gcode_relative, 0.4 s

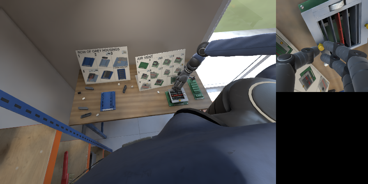R 454 -569 926, 2 31 -95, -71 68 21, 3, tips 0 -16 176, 15 12 178, -15 7 177. Camera 114 -43 1718, 47 -24 -85, -47 -88 0

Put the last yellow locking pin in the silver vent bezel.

M100 (thumb) 0.0 -4.8 1.3
M100 (index) 0.0 8.3 2.6
